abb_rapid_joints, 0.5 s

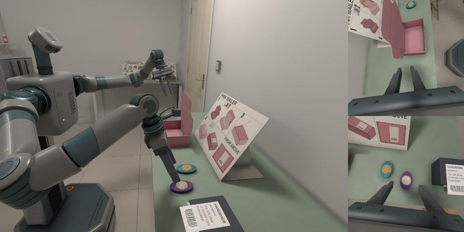R joints 71 58 -50 100 -109 95 30, 681 -421 906, 38 3 -93, 7 -100 -1, 88. L joints 86 39 -52 97 -94 101 -25, 679 197 1035, 30 -30 -90, -95 -22 -24, 30. Torso joints 562. Base. Camera 638 -937 1303, 7 93 -35, 100 -6 3
T_ROB_R: MoveAbsJ [70.6,57.7,-50.4,99.8,-108.8,94.8,30.1], vmax, fine, tool0;
T_ROB_R: g_MoveTo 87.9;
T_ROB_L: MoveAbsJ [86.2,38.6,-51.7,96.6,-94.4,101.0,-24.5], vmax, fine, tool0;
T_ROB_L: g_MoveTo 30.3;
Set_torso [561.9];
Set_base [0.0,0.0,0.0];

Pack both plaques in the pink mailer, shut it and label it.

T_ROB_R: MoveAbsJ [71.2,57.6,-50.7,99.9,-108.9,95.2,30.4], vmax, fine, tool0;
T_ROB_L: MoveAbsJ [99.8,27.5,-70.5,78.7,-97.9,101.4,-35.8], vmax, fine, tool0;
T_ROB_L: g_MoveTo 30.0;
Set_torso [559.7];
Set_base [-0.1,0.1,0.0];
